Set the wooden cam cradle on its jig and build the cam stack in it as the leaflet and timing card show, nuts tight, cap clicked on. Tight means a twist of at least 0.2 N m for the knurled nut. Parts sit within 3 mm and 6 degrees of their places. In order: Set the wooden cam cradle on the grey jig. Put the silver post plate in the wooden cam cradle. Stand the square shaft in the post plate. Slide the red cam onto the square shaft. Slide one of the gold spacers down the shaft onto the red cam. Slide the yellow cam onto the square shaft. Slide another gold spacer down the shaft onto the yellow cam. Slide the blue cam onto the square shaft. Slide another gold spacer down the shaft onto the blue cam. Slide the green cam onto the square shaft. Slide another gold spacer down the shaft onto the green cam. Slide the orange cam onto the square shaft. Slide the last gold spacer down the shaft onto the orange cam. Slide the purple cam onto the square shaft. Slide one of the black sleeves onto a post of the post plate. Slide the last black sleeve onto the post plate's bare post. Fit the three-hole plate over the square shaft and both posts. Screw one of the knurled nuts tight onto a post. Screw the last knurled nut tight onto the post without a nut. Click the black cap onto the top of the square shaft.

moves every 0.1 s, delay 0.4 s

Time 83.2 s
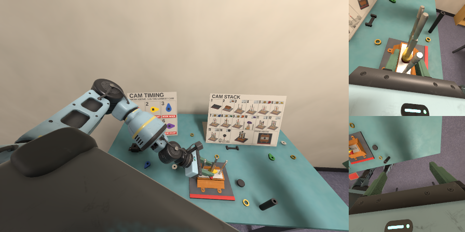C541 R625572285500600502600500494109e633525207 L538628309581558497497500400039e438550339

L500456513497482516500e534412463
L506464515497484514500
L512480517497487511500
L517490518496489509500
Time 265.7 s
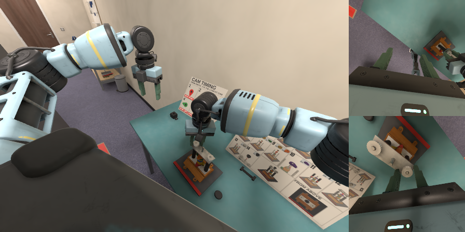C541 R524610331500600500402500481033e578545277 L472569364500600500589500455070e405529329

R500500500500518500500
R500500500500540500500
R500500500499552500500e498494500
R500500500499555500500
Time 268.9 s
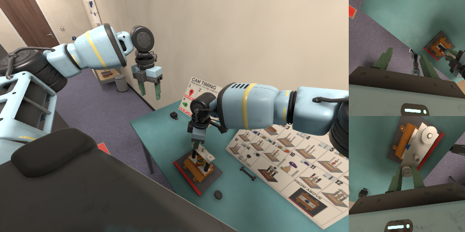C541 R524610331501600501477501403025e571528276 L472570364500600500589500455070e405529329

R500500500500497500500
R500500500500477500500
R500500500501455501500
R500500500501444501500
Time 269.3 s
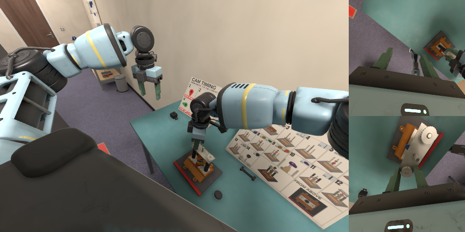C541 R524610331501600500477500403034e571528276 L472569364500600500589500455070e405529329

R500500500500442500500
R500500501500441500500e503507500
R501500501500441500500
R500500500501441501500
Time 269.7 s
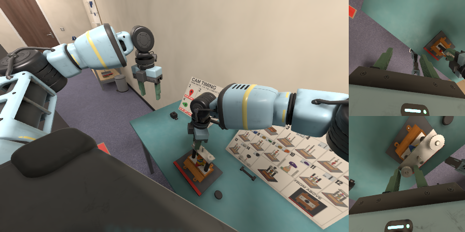C541 R524610331500600501523501403034e574531276 L472569364500600500589500455070e405529329

R500501500501441501500
R500500500500441500500
R500500500500442500500
R500500500500442500500
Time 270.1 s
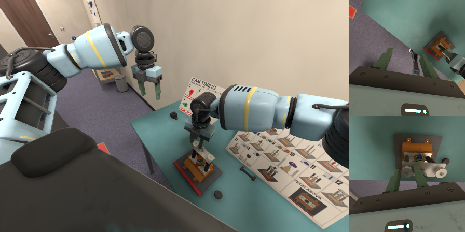C541 R524610331500600501590500457034e575535277 L472570364500600500589500455070e405529329

R500500500500441501500
R500500500501442501500e502503500
R500501500501442501500
R500500500500441500500
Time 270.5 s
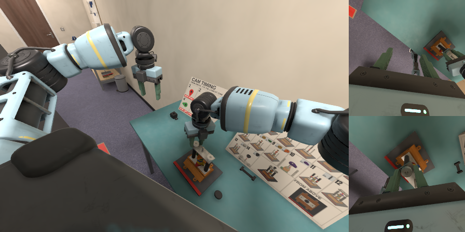C541 R524610331500600501590500544034e577538277 L472570364500600500589500455070e405529329

R500500500500441500500
R500500500500443500500
R500500500500443500500
R500500500500443500500
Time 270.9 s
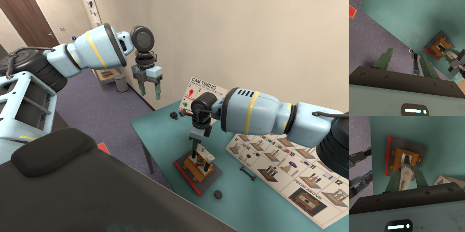C541 R524610331500600501522499598034e577541277 L472570364500600500589500455070e405529329

R500500500500444501500
R500500500500445501500
R500500500501444500500
R500500500501444500500
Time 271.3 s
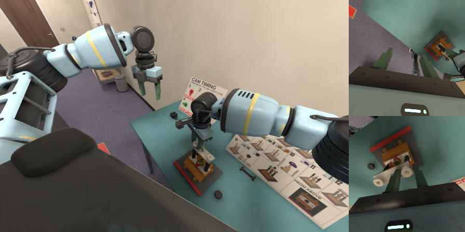C541 R524610331500600500439500579034e578543277 L472570364500600500589500455070e405529329

R500500500500444500500e499500500
R500500500500457500487
R500500500500480500500
hold
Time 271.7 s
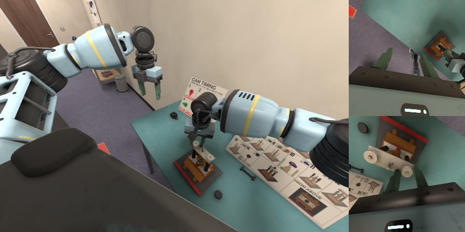C541 R524610331500600501400500506034e578545277 L472570364500600500589500455070e405529329

hold
R500500500500513500500
R500501500500535500493
R500501500499551500504
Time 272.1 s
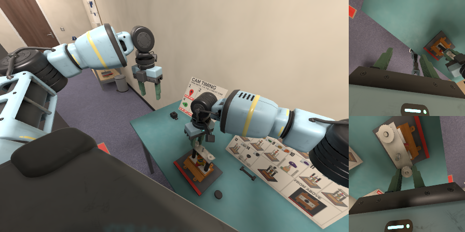C541 R524610331500600501409501458026e578545277 L472570364500600500589500455070e405529329

R500501500499555500500
R500501500500555500500
R500501500500555500500
R501501500500556500500e499494500
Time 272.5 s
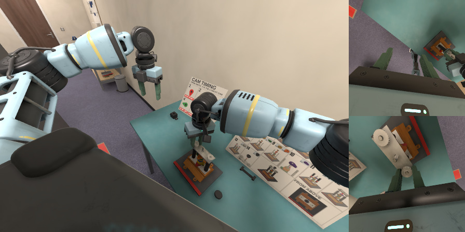C541 R524610331500600501400500492026e578544277 L472570364500600500589500455070e405529329

R501501500500557500500
R500501500499557500500
R500501500499557500500
R500501500500557499500
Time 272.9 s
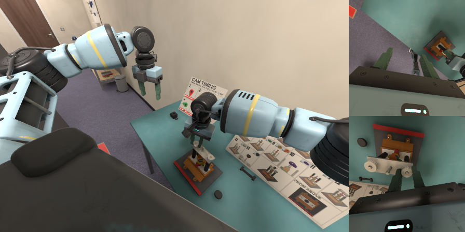C541 R524610331500600501428499569026e578543277 L472570364500600500589500455070e405529329

R500501500499559499500
R500501500499559500500e498492501
R500501500500559500500
R500501500500559499500
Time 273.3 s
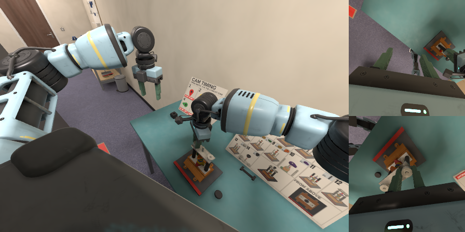C541 R524610331499600501506499600026e578541277 L472570364500600500589500455070e405529329

R500501500499559499500
R500501500499558500500
R500501500500559500500
R500501500500559500500
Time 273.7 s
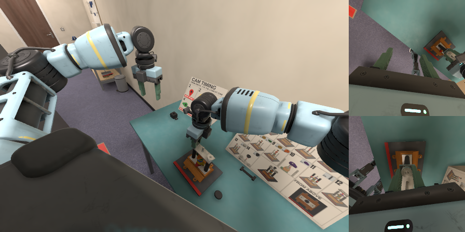C541 R523610331500600501582499557026e576537277 L472569364500600500589500455070e405529329

R500501499500559499500
R500501499499559499500
R500501499499559500500e493490499
R500501500499558500500
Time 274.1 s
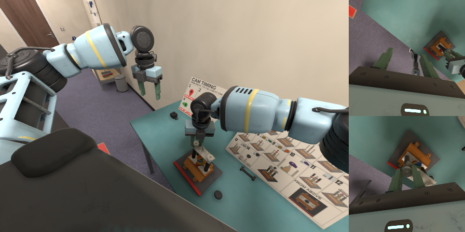C541 R524610331500600501596500472026e575535277 L472569364500600500589500455070e405529329

R500501499499558499500
R500501499499554499515
R500501499499531499508
R500500500500510500500
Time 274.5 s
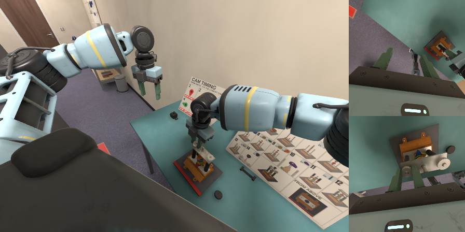C541 R524610331500600501538501408026e573531277 L472570364500600500589500455070e405529329

hold
R500499500500494500500
R500500500500472500500
R500500500500451500500
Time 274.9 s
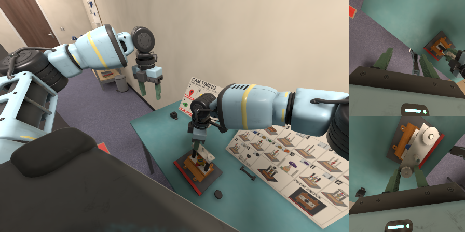C541 R524611331500600501478501403034e572529277 L472570364500600500589500455070e406529329

R500501500500443500500
R500500500500442500500
R500500500500442501500
R501500500500441501500
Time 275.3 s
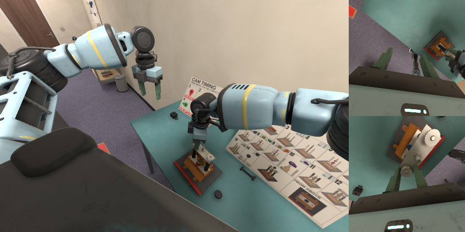C541 R524610331500600501506501400034e573531277 L472570364500600500589500455070e406529329

R500501500501441500500
R499500500501442500500
R500500500500442500500
R501500501500441501500
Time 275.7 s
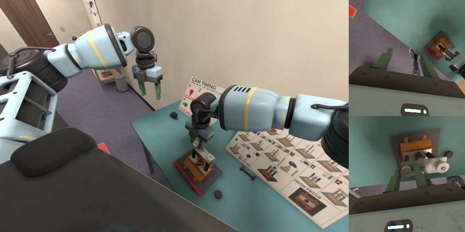C541 R524610331500600501581500442034e575535277 L472570364500600500589500455070e406529329

R500500501500441501500e503504500
R500500500500442500500
R500501499500442500500
R500500500501442501500
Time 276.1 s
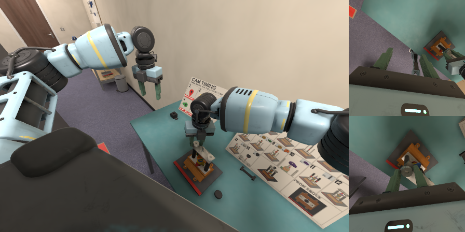C541 R524610331500600501596499527034e577539277 L472570364500600500589500455070e406529329

R500500500501441501500
R500500500500441500500
R500500500500443500500
R499500500500444500500
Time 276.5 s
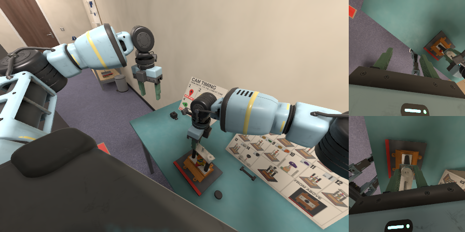C541 R524610331500600501539499592034e578540277 L472569364500600500589500455070e405529329

R500500500500444500500
R500500500500444500500
R500501500500444500500e500501500
R500501500500444501500
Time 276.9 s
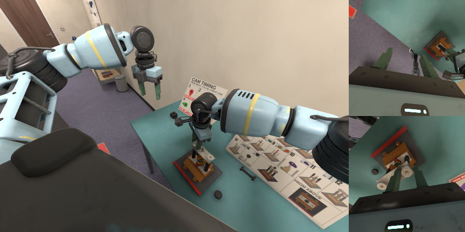C541 R524610331500600501454499589034e578543277 L472570364500600500589500455070e405529329

R500500500500444501500
R500500500500445500488
R500500500500461500500
R500500500500484500500
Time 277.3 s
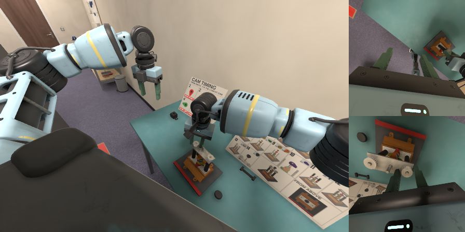C541 R524610331500600501403500523034e578544277 L472570364500600500589500455070e405529329

R500500500500497500494
hold
R500500500500500500500
hold
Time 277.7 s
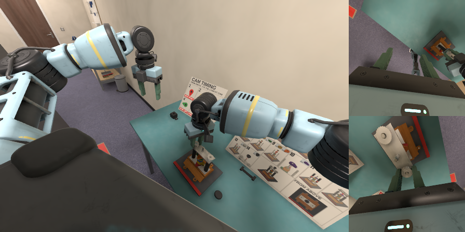C541 R524610331500600500409500459026e578545277 L472569364500600500589500455070e405529329

hold
R500500500500524500500
R500500500500547500500
R500500500500555500500
R500500500500556500500e499494500
R501500500500556500500
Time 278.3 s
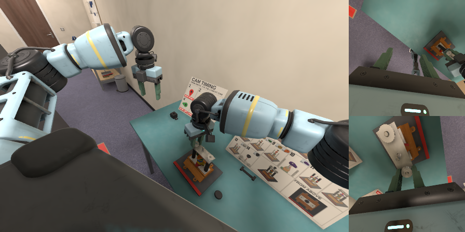C541 R523610331500600500404500471026e578545277 L472569364500600500589500455070e405529329

R500500500499556499500
R500500500499557499500
R500500500500556500500
R501500500500556500500
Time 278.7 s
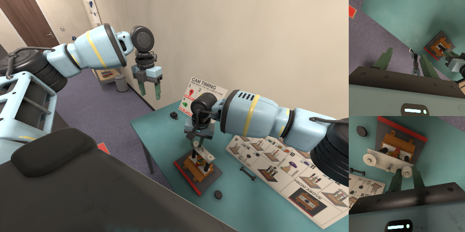C541 R524610331500600501415499552026e578543277 L472569364500600500589500455070e405529329

R500500500499558499500
R500500500499559499500e497492500
R500500500500558499500
R500500500500558500500
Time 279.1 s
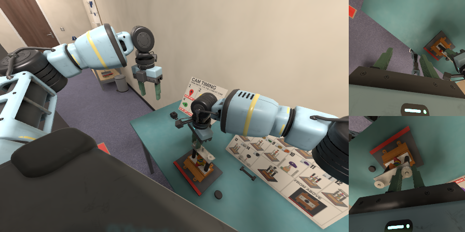C541 R524610331500600501484499599026e578542277 L472570364500600500589500455070e405529329

R500500500500559500500
R500500500499559500500
R500500499499559500500
R500500499499559499500
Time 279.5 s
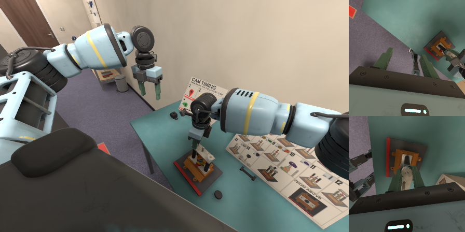C541 R524610331500600501567499574026e577539277 L472570364500600500589500455070e405529329

R500500500499558499500
R501500500500559500500e495490500
R500500500500559499500
R500500500499559499500
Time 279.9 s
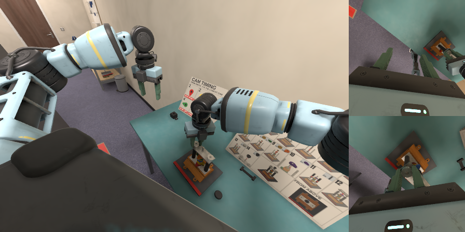C541 R523610331500600501600500494026e576537277 L472570364500600500589500455070e405529329

R500500499499559499500
R500500499500559499500
R500500499499558499514
R500500500499543500509
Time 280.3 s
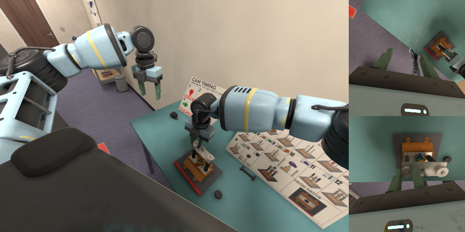C541 R524611331500600501558501418026e574533277 L472570364500600500589500455070e405529329

R500500500500519500500
R500500500500489500500
R500500500500461500500
R500500500500445500500
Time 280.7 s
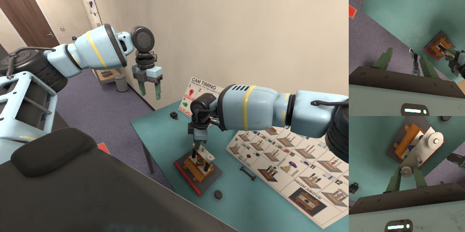C541 R524611331500600501481501402035e572530277 L472570364500600500589500455070e405529329

R501500500500441500500
R500500500500441501500
R500500500501442501500
R500500500501441500500
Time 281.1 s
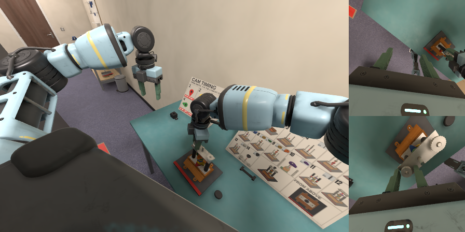C541 R524611331501600501527500404035e573532277 L472570364500600500589500455070e405529329

R500500500500441500500e502504501
R500500501500442500500
R500500501500442500500
R500499500501442501500
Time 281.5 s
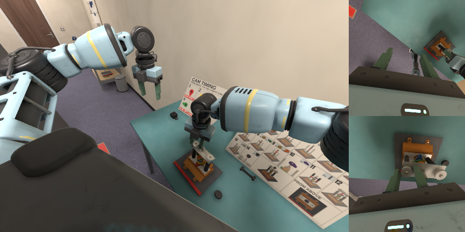C541 R524611331500600501592500462035e576536277 L472570364500600500589500455070e405529329

R500501499500441501500
R501501500500441500500
R500500500500441500500
R500500501500442501500
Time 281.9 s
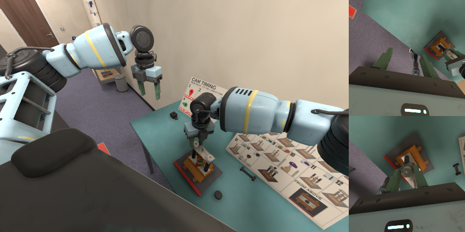C541 R523610331500600501588499547035e577538277 L472569364500600500589500455070e405529329

R500500500500444501500
R500500500501444500500e500501499
R500500500501444500500
R499500500500444500500
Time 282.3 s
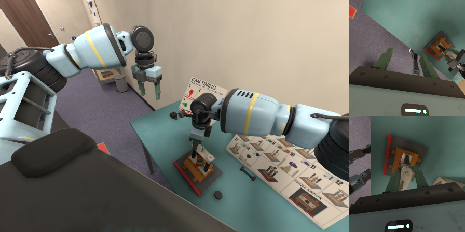C541 R524610331500600500518500598035e578541277 L472569364500600500589500455070e405529329

R500501500499444500500
R500500500500444500500
R500500500500445501500
R500500499500444501500
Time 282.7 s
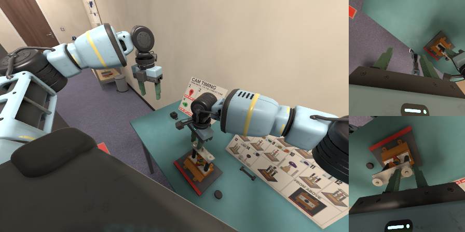C541 R524611331500600501437499578035e578543277 L472570364500600500589500455070e405529329

R500500500501444500500
R500500500501450500479
R500500500500471500500
R500500500500490500500
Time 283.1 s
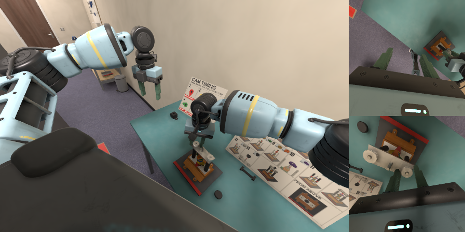C541 R524611331500600500400500504035e578545277 L472570364500600500589500455070e405529329

hold
R500500500500506500500
R500500500499527500500
R500500500499547500500e498495501
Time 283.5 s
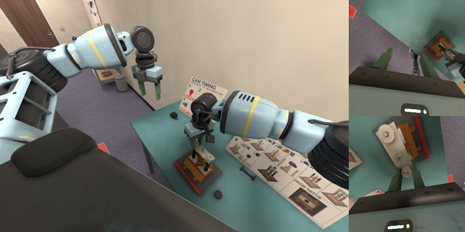C541 R524611331500600501410501457026e579546277 L472570364500600500589500455070e405529329

R500501500500555499500
R500501500500557499500
R501501500499558500500
R501501500499557500500
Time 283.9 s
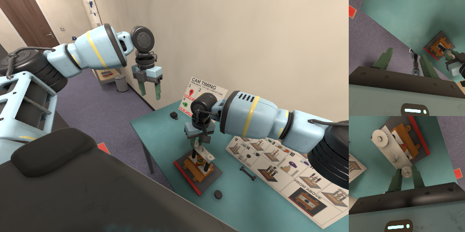C541 R524611331500600500400500494026e578545277 L472570364500600500589500455070e405529329

R501501500499557499500
R500501500499557499500
R500501500499557499500
R501501500499557499500e497493500
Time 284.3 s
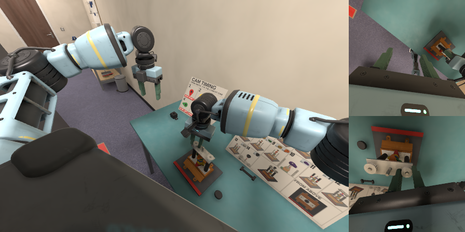C541 R524611331499600501431499573026e578543277 L472570364500600500589500455070e405529329

R501501500499557500500
R500501499499557499500
R500501499499557499500
R500501499500557500500
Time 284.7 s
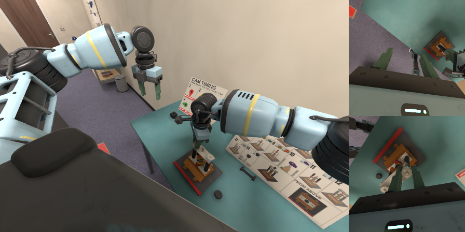C541 R524611331500600501511499599026e578541277 L472570364500600500589500455070e405529329

R500501499500558500500
R501501499499557500500
R501501499499557500500e497492500
R500501499499551500500
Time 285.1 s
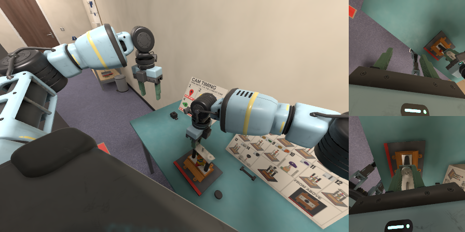C541 R524611331500600501583499555026e577539277 L472570364500600500589500455070e405529329

R500501499499531500500
hold
R500501499500501500500
hold
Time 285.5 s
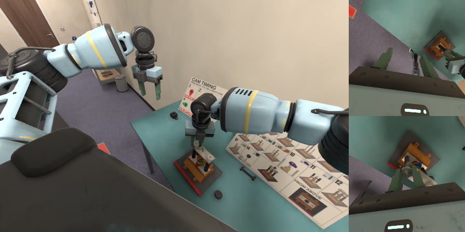C541 R524611331500600501597500475026e576536277 L472570364500600500589500455070e405529329

hold
R501501500500507500500
R501501500500515500500
R500501500500518500500
R500501500500518500500
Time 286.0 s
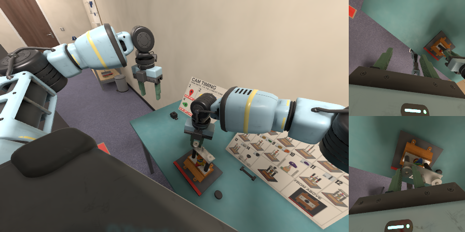C541 R524611331500600501594500466026e576536277 L472570364500600500589500455070e405529329

R500501500500518500500
R500501500500518500500
R500501500500517500500
R500501500499517500500
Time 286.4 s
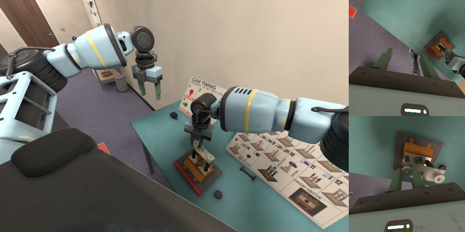C541 R524611331500600501584501446026e575535277 L472570364500600500589500455070e405529329

R500501500499518500500
R500501499500518500500
R500501499500518499500
R500501500499518499500
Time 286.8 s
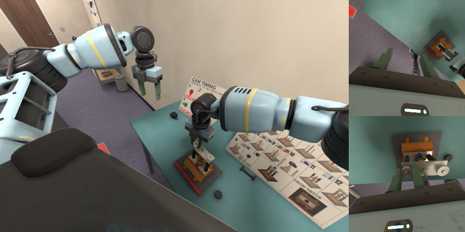C541 R524611331500600501567501426026e575534277 L472570364500600500589500455070e405529329

R500501500499518500500
R500501500500518500500
R500501499500513500500
R500501499499509500500
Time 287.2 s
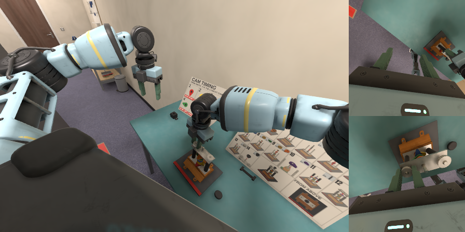C541 R524611331500600501544501410026e574533277 L472570364500600500589500455070e405529329

R500501500499507500500
R500500500500498500500
hold
hold
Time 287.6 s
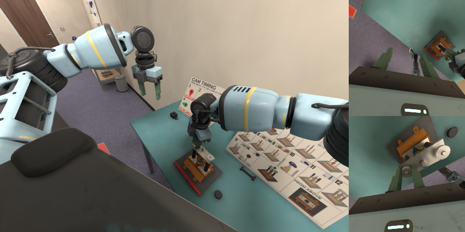C541 R524611331500600501524501403026e574532277 L472570364500600500589500455070e405529329

hold
hold
R500500500500503500500
R500500500500507500500
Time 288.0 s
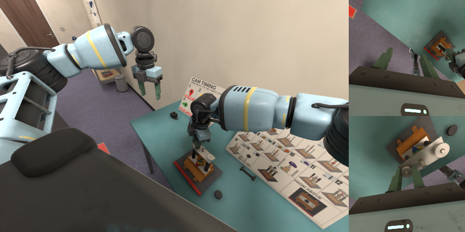C541 R524611331500600501523501403026e574532277 L472570364500600500589500455070e405529329

R500500500500509500500
R500500500500510500500
hold
hold
R500500500499502500515
